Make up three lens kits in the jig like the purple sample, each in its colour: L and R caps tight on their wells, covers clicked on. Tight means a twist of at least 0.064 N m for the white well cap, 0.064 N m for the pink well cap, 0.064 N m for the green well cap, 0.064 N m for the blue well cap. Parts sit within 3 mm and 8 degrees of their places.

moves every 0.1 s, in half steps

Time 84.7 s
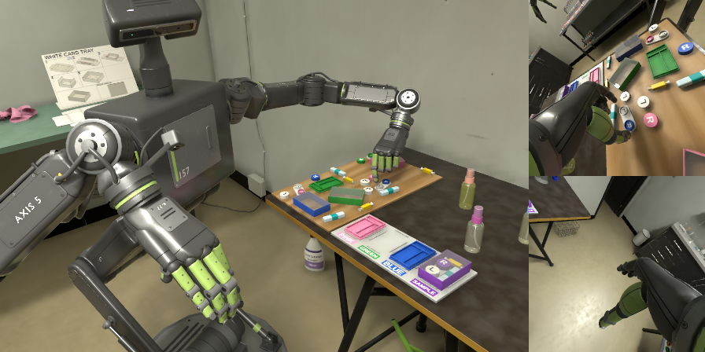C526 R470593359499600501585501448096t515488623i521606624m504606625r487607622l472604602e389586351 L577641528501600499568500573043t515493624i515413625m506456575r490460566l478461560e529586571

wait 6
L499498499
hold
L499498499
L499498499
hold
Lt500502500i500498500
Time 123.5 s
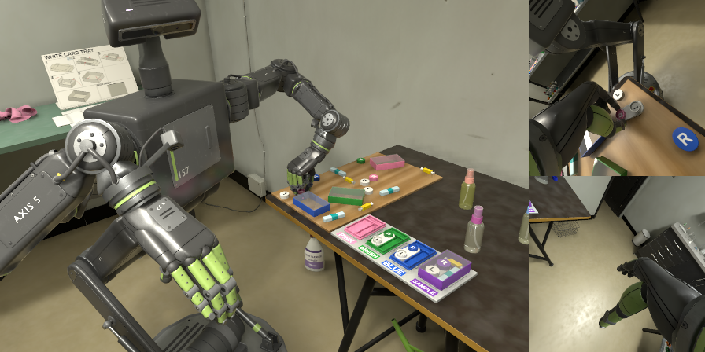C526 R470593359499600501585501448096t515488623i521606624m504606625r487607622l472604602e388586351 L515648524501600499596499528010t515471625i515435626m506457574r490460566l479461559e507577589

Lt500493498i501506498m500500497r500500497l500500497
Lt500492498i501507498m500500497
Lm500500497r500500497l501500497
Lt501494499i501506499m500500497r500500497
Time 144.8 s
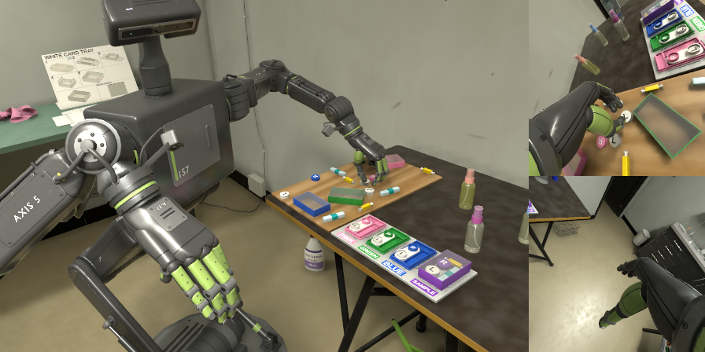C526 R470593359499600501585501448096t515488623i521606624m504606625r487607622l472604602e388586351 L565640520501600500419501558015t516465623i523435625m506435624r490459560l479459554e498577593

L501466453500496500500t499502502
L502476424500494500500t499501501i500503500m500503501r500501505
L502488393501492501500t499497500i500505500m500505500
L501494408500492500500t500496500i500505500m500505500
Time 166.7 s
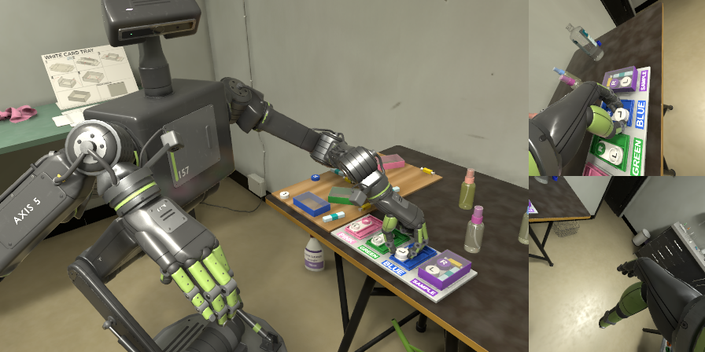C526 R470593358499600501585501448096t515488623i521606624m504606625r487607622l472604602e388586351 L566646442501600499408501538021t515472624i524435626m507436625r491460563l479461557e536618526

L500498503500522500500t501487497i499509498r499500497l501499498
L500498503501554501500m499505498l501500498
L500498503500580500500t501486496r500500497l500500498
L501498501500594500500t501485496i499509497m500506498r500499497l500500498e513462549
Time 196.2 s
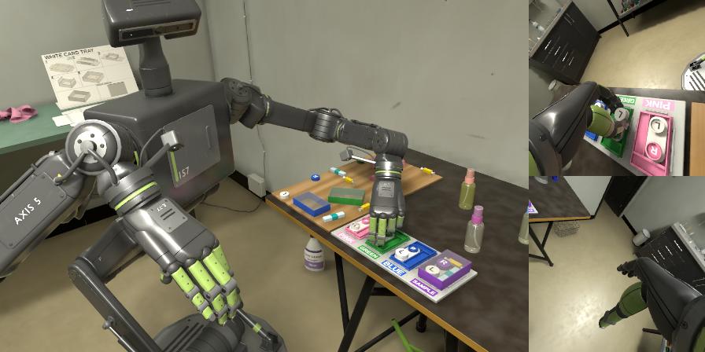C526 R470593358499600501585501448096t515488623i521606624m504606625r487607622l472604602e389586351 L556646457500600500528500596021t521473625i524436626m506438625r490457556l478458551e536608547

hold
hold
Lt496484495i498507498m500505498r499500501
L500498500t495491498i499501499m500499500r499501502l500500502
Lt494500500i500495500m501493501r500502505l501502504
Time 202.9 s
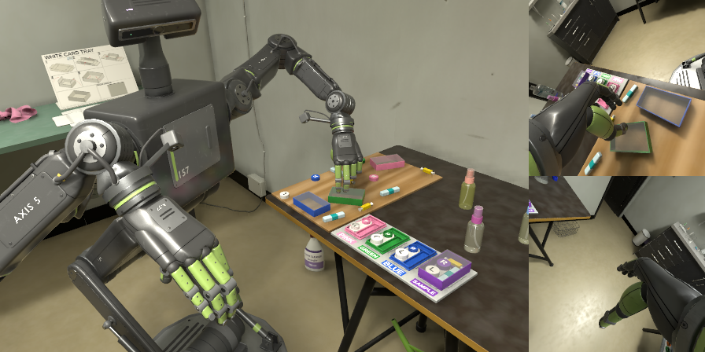C526 R470593358499600501585501448096t515488623i521606624m504606625r487607622l472604602e388586351 L540635508501600500500500600035t515478625i524428625m506428625r490460566l478461560e508557587

L462498637501486499500
L461504636500486500500
L461512630499486501500
L464520616500490503500
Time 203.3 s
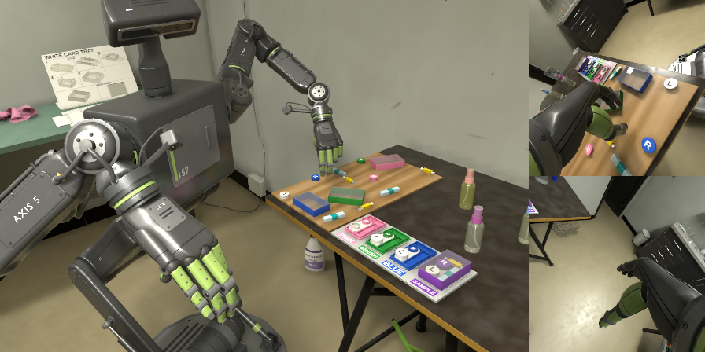C526 R470593359500600501585501448096t515488623i521606624m504606625r487607622l472604602e389586351 L532636536502600499489501599035t515478625i524428625m506428625r490460566l478461560e483545591

L471526595503492503500
L482524564503494503500
L490518535
L496512516
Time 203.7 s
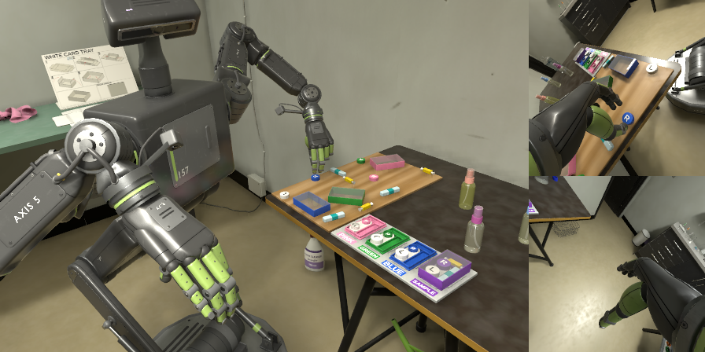C526 R470593359499600501585501448096t515488623i521606624m504606625r487607622l472604602e389586351 L528641549501600499486501599035t515478625i524428625m506428625r490460566l478461560e474546593

hold
hold
hold
L501500499
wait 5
L503498497
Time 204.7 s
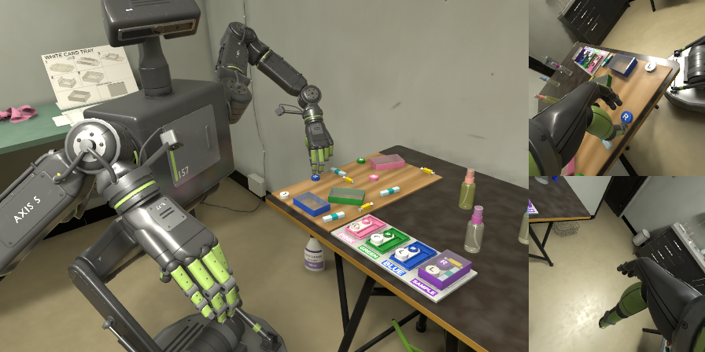C526 R470593359499600500585501448096t515488623i521606624m504606625r487607622l472604602e389586351 L528642549500600500486500599035t515478625i524428625m506428625r490460566l478461560e474547593

hold
L503500497
hold
hold
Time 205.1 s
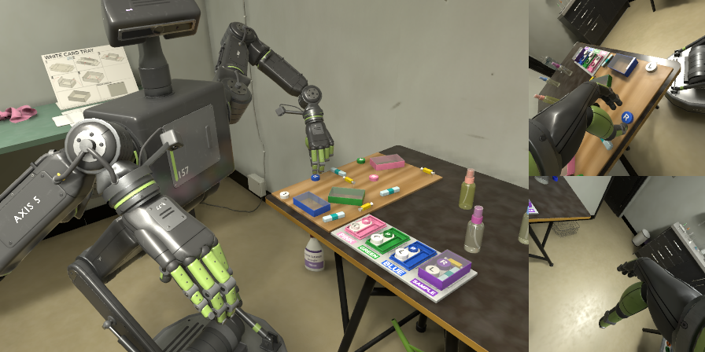C526 R470593359499600500585501448096t515488623i521606624m504606625r487607622l472604602e389586351 L528642549500600500486500599035t515478625i524428625m506428625r490460566l478461560e474547593

L499508499
L499518499
L501526499
L501528499
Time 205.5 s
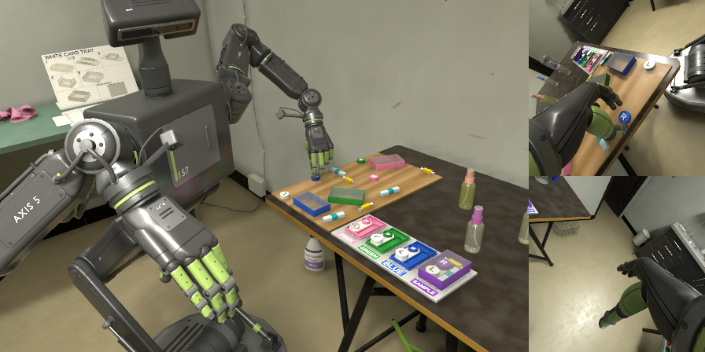C526 R470593359500600501585501448096t515488623i521606624m504606625r487607622l472604602e389586351 L528645549500600500486500599035t515478625i524428625m506428625r490460566l478461560e476548594

L501524499
L501518499
L501512499
hold
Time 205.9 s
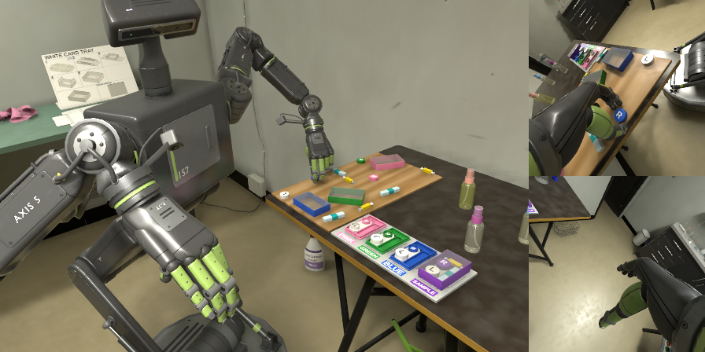C526 R470593359499600500585501448096t515488623i521606624m504606625r487607622l472604602e389586351 L528649548500600500486500599035t515478625i524428625m506428625r490460566l478461560e478551594

L500504500m501499500
Li500499500
L500504500500500500500
Lm500499500
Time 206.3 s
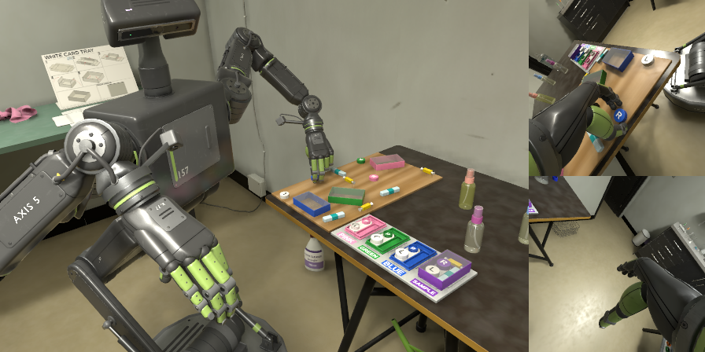C526 R470593359500600501585501448096t515488623i521606624m504606625r487607622l472604602e389586351 L528649548501600499486501599035t515478625i524428625m507428625r490460566l478461560e478551594

Lm500498501
L500502500t500499500m500499501
Lt500494499i500501500m500502500l501500499
L501500499t501490498i500504500m500504499r500500497l501499497
Lt501488497i499506499m500506498
Lt501490498r500500497l501500497
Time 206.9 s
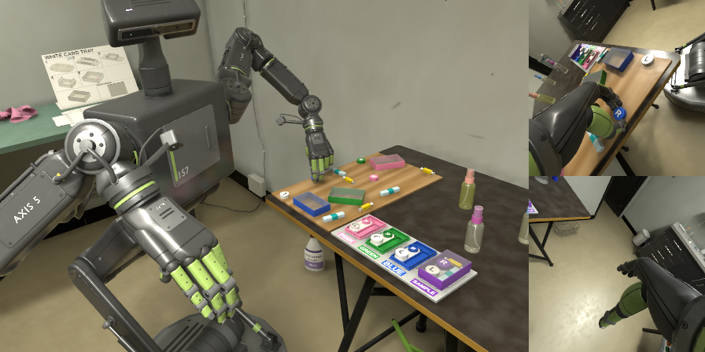C526 R470593359499600501585501448096t515488623i521606624m504606625r487607622l472604602e389586351 L528649548501600499486501599027t515472623i524429625m506431625r490460564l479461558e478551594

Lt500492498i499506499m500505499r500500497l501500498
Ll501500498
Lr500500497l500500498
Li500506499m500505499l500500498
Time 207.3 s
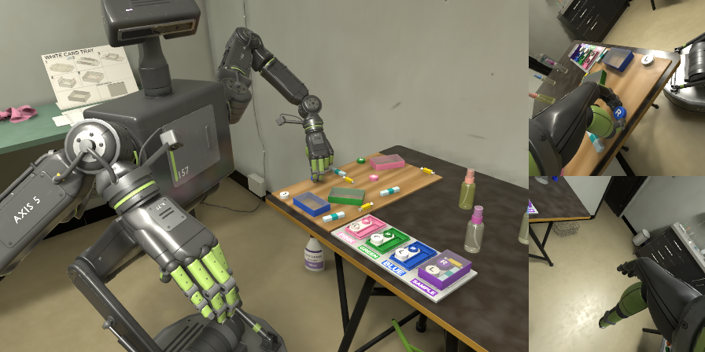C526 R470593359499600501585501448096t515488623i521606624m504606625r487607622l472604602e389586351 L528649548501600499486501599022t516469623i523431625m506432624r490460560l479461554e478551594

Lr500499497l500500498
Lt500492498l500499498
Lr500499498
L500500500e489512506
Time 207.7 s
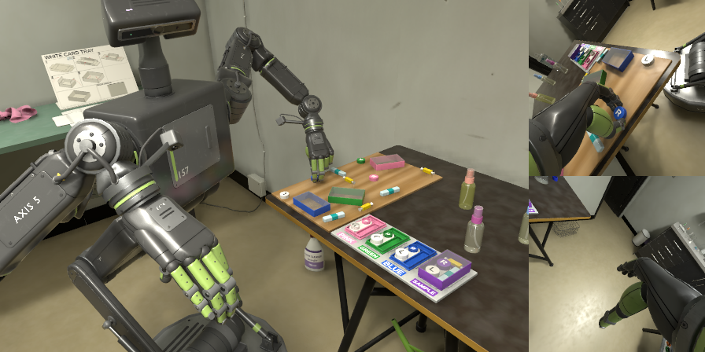C526 R470593359499600501585501448096t515488623i521606624m504606625r487607622l472604602e389586351 L528649548501600499486501599022t515469623i524432625m507433625r490459558l478460552e478551594

Lm499505498r500499498l500499499e479524510
Le476530510
Le477532509
Le475534509
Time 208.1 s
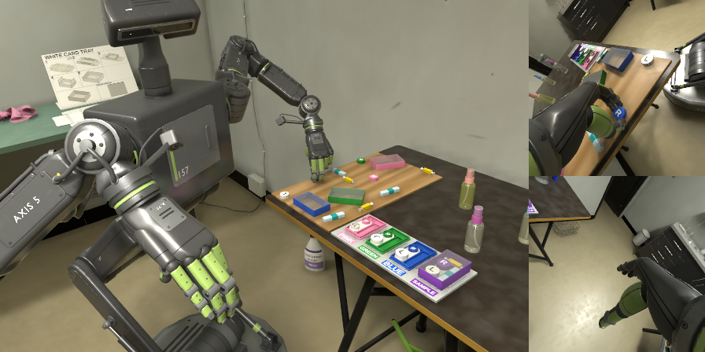C526 R470593359499600500585501448096t515488623i521606624m504606625r487607622l472604602e388586351 L528649548501600499486501599022t515469623i524432625m506433624r490458556l478459551e473557596

Le479536507
L501496499e477530506
L501488499
L501474499
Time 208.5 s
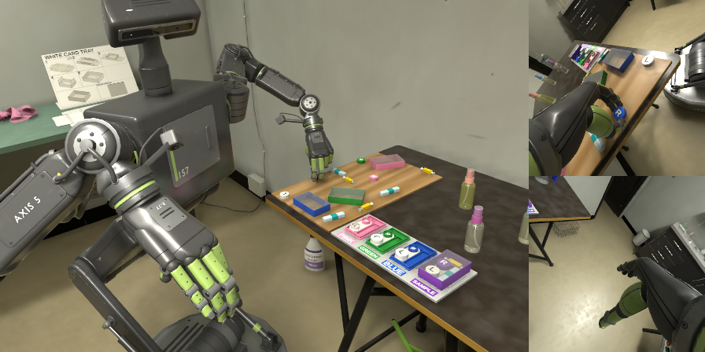C526 R470593359499600500585501448096t515488623i521606624m504606625r487607622l472604602e389586351 L528649549501600500486501599021t515469623i524432625m506433624r490458556l478459551e469563597

L501460499
L503454494500498500500
L504452490500496500500
L513456473500490500500
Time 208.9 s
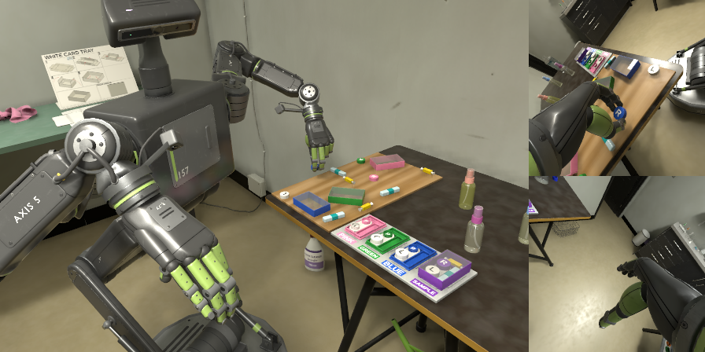C526 R470593359500600500585501448096t515488623i521606624m504606625r487607622l472604602e389586351 L529638547501600500483500599021t515469623i524432625m506433624r490458556l478459551e465560597

L524466445500482500500
L535480422500474500500
L541492414500468500500
L542498409500464500500
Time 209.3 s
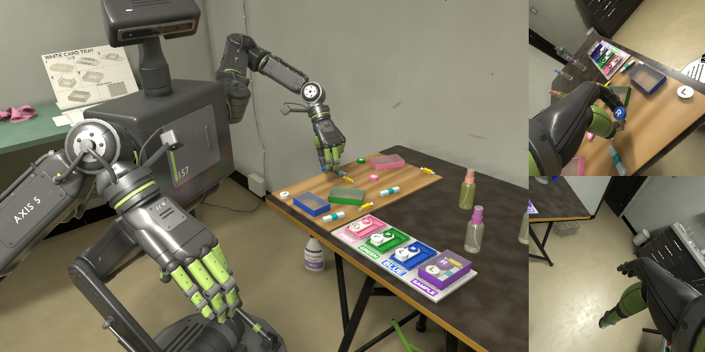C526 R470593359499600500585501448096t515488623i521606624m504606625r487607622l472604602e389586351 L536635531501600501464500593021t515469623i524432625m506433624r490458556l478459551e474555596

L539500412500466500500
L532500419500472500500e583484481
L528500426497476500500e572512487
L528498429497474500500e564542493
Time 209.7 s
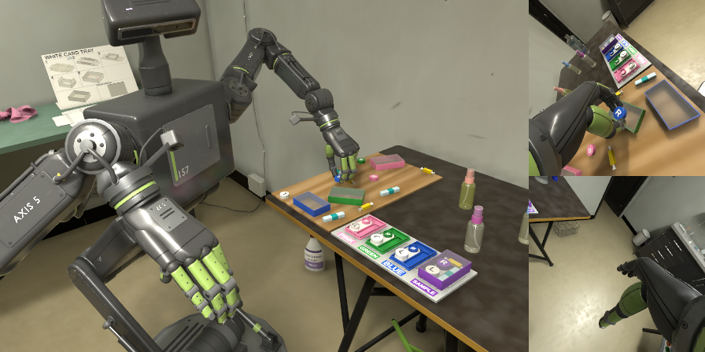C526 R470593358499600501585501448096t515488623i521606624m504606625r487607622l472604602e388586351 L543635514500600500446500584021t515469623i524432625m506433624r490458556l478459551e492552592

L534500421500470500500e576574491
L542500406500464500500
L550500395499460499500
L555500385501456499500
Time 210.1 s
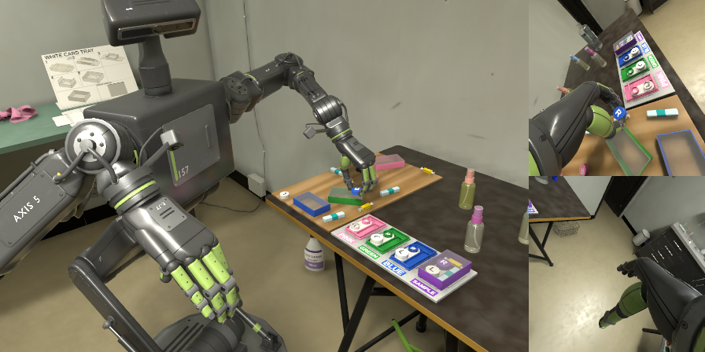C526 R470593359499600500585501448096t515488623i521606624m504606625r487607622l472604602e388586351 L552635494500600500426500567021t515469623i524432625m506433624r490458556l478459551e512572586

L555500377501452499500
L556500370501450499500
L556504370501450499500
L552512374500452500500e571564334
